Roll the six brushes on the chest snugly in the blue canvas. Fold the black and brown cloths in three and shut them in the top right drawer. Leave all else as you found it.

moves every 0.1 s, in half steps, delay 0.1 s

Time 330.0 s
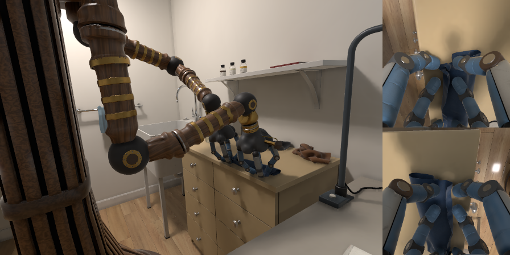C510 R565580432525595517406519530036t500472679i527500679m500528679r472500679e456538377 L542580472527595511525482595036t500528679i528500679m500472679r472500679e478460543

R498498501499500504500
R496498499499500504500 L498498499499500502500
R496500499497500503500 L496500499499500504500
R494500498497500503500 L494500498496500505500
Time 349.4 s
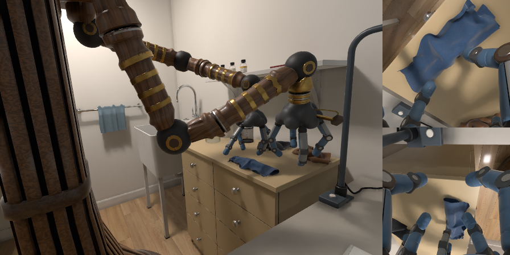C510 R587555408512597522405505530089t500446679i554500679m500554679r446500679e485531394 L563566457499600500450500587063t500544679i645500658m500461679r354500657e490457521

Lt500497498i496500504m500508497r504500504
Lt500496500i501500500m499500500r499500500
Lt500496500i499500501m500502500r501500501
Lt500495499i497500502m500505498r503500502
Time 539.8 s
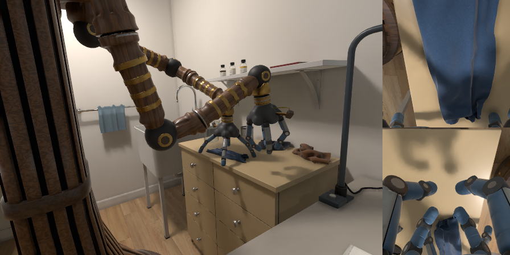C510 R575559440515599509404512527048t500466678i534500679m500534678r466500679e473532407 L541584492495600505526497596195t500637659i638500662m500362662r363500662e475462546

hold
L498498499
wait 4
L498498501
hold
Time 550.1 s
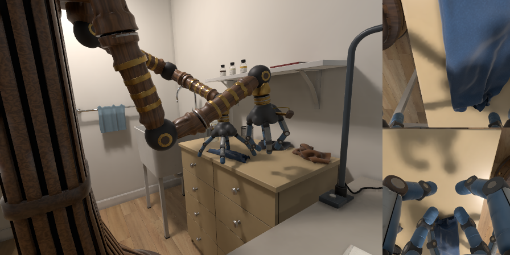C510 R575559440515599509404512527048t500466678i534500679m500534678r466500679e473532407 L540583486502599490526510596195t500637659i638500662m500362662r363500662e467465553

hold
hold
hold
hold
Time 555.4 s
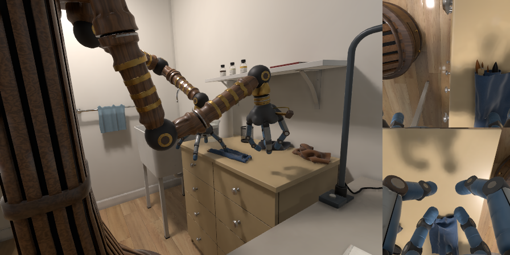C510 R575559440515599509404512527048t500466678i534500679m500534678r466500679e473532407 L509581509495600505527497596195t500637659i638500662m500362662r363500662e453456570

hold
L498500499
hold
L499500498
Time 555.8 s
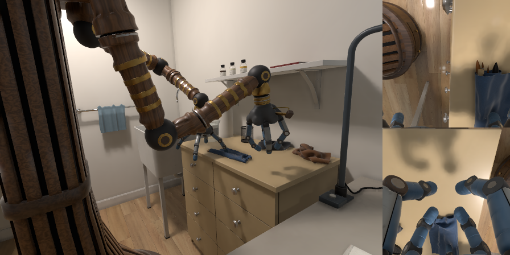C510 R575559440515599509404512527048t500466678i534500679m500534678r466500679e473532407 L509582509495600505527497596195t500637659i638500662m500362662r363500662e453456570

L499500498
hold
hold
hold
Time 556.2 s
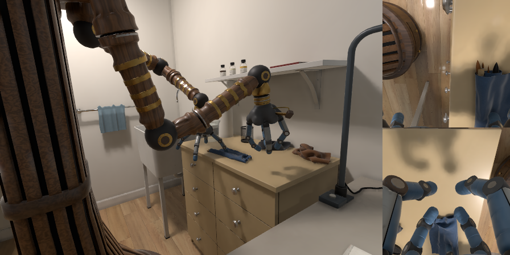C510 R575559440515599509404512527048t500466678i534500679m500534678r466500679e473532407 L509582509495600505527497596195t500637659i638500662m500362662r363500662e453456570

hold
L495498496
L493498494
L492500493
L492500493
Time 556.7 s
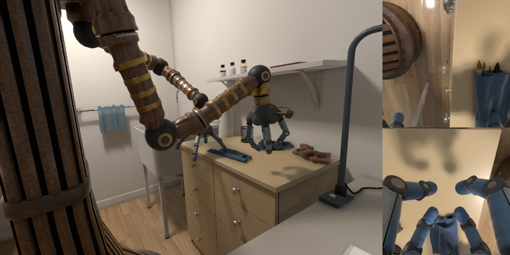C510 R575559440515599509404512527048t500466678i534500679m500534678r466500679e473532407 L508582508495600505527497596195t500637659i638500662m500362662r363500662e453456570

L490500493
L490498493
L490498493
L490500493
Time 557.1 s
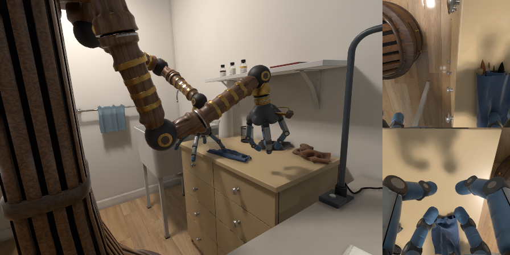C510 R575559440515599509404512527048t500466678i534500679m500534678r466500679e473532407 L506582507495600505526497596195t500637659i638500662m500362662r363500662e452456570

L490500493
L492500493r499499499
L492500493r498499499
L493500494
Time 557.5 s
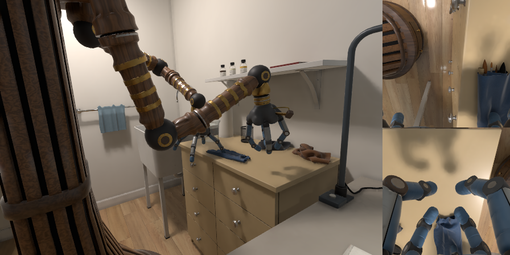C510 R575559440515599509404512527048t500466678i534500679m500534678r466500679e473532407 L505582505495600505527497596195t500637659i638500662m500362662r363500662e452457570

L495498496
L497498497
hold
Lr501500501
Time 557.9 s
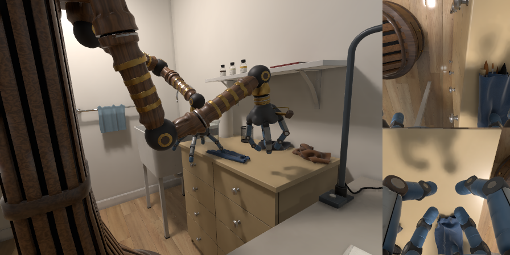C510 R575559440515599509404512527048t500466678i534500679m500534678r466500679e473532407 L504582505495600505526497596195t500637659i638500662m500362662r360500661e452457570

hold
Lr502500501
hold
hold
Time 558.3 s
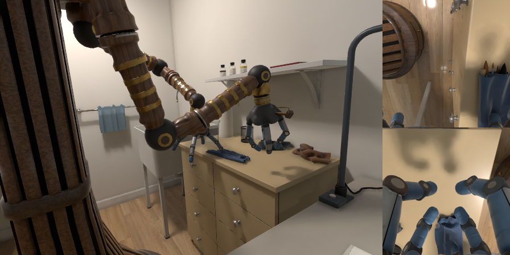C510 R575559440515599509404512527048t500466678i534500679m500534678r466500679e473532407 L504582505495600505527497596195t500637659i638500662m500362662r362500662e452457570

L499498498
hold
hold
hold
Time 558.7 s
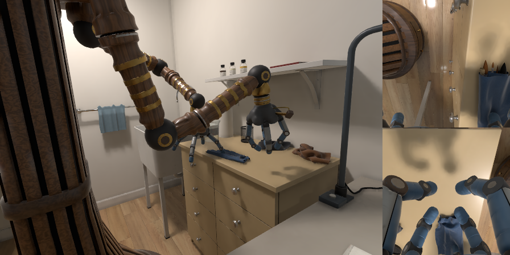C510 R575559440515599509404512527048t500466678i534500679m500534678r466500679e473532407 L504582505495600505527497596195t500637659i638500662m500362662r362500662e452457570

L500500500
L502500501r500501500
L504500501
L506500502r499501500
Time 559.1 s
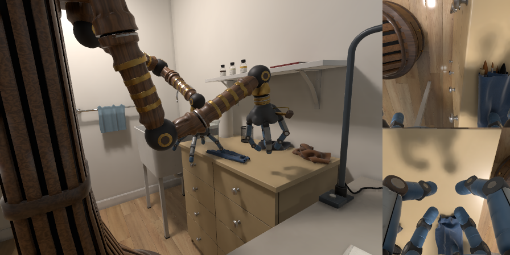C510 R575559440515599509404512527048t500466678i534500679m500534678r466500679e473532407 L505582505495600505527497596195t500637659i638500662m500362662r362500662e452457570

L505500504
L507500504
L507498504r500499500
L507498504r501499500
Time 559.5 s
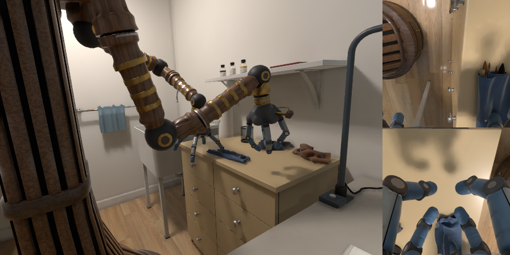C510 R575559440515599509404512527048t500466678i534500679m500534678r466500679e473532407 L506582506495600505527497596195t500637659i638500662m500362662r361501661e452457570

L507500506e510494495
L507500504e510494495
L507498504
L507498506
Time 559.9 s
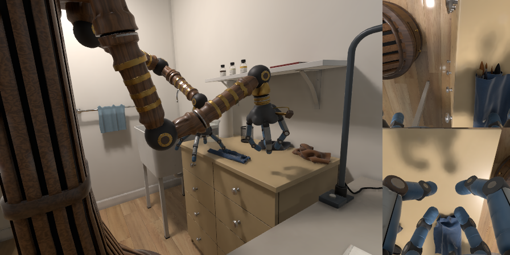C510 R575559440515599509404512527048t500466678i534500679m500534678r466500679e473532407 L508582507495600505527497596195t500637659i638500662m500362662r362500662e453456570

L507500506502498501500
L507500504
L505498504
L503498503
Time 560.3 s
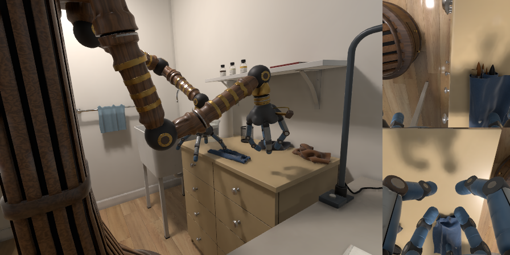C510 R575559440515599509404512527048t500466678i534500679m500534678r466500679e473532407 L510582509495600505526496597195t500637659i638500662m500362662r362500662e454456569

hold
hold
L499488498
L499480496
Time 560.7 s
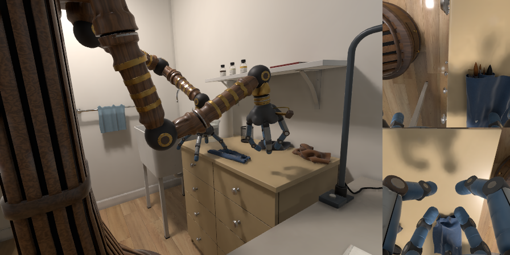C510 R575559440515599509404512527048t500466678i534500679m500534678r466500679e473532407 L510582509495600505526496597195t500637659i638500662m500362662r362500662e454455569

L502476494
L503476490500498500500
L508482479499496498500
L511492468499496496500
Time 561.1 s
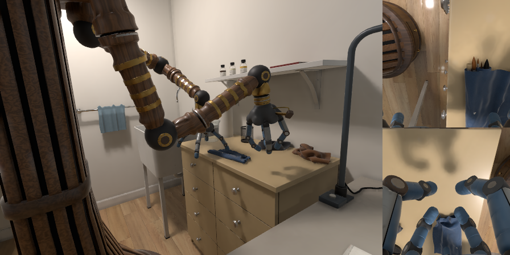C510 R575559440515599509404512527048t500466678i534500679m500534678r466500679e473532407 L512577507496600505524496597195t500637659i638500662m500362662r362500662e454454570

L515496456499496496500
L517496449501494496500e529512473
L516498446501494496500e532512470
L516500446499494496500e529512471
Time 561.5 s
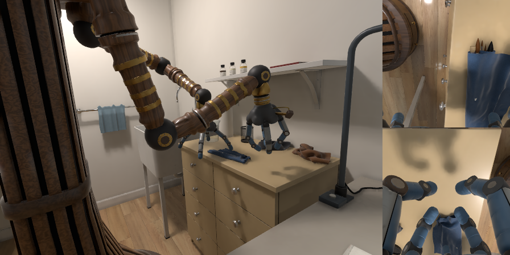C510 R575559440515599509404512527048t500466678i534500679m500534678r466500679e473532407 L515576498498600505521496598195t500637659i638500662m500362662r362500662e460456564

L517502449499494496500e525516472
L517504449499496496500e526520468
L517508449499496496500
L515512450499494496500
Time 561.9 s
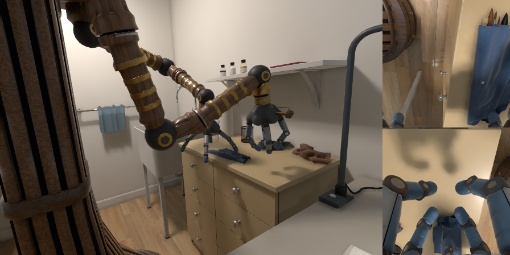C510 R575559440515599509404512527048t500466678i534500679m500534678r466500679e473532407 L520578485501600504516496599195t500637659i638500662m500362662r362500662e465460558

L512516460499494496500
L508518471499496496500
L506522481
L505526491
